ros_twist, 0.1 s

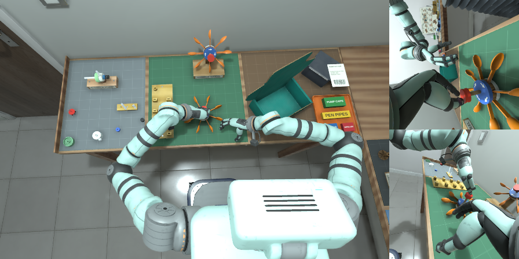R 386 -10 69, -28 27 -92, 69 72 0, 66, tips 12 0 104, 18 79 106, 4 79 106. L 494 95 92, 61 -25 -75, 34 94 -4, 1, tips 13 -29 105, 14 -48 106, 5 -36 62. Base. Camera 161 147 967, 27 -1 -96, -5 -100 0

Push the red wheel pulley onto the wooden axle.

right_twist: {linear: {x: 0.000, y: 0.000, z: 0.000}, angular: {x: 0.00, y: 0.00, z: 0.00}}
right_gripper: {position: 0.067}
right_thumb: {thumb_x: 0.000, thumb_y: 0.000, thumb_z: 0.000}
right_index: {index_x: 0.000, index_y: 0.000, index_z: 0.000}
right_middle: {middle_x: 0.000, middle_y: 0.000, middle_z: 0.000}
left_twist: {linear: {x: 0.000, y: 0.000, z: 0.000}, angular: {x: 0.00, y: 0.00, z: 0.00}}
left_gripper: {position: 0.000}
left_thumb: {thumb_x: 0.001, thumb_y: 0.040, thumb_z: 0.019}
left_index: {index_x: -0.009, index_y: -0.052, index_z: 0.018}
left_middle: {middle_x: 0.000, middle_y: 0.000, middle_z: 0.020}
cmd_vel: {linear: {x: 0.000, y: 0.000}, angular: {z: 0.00}}
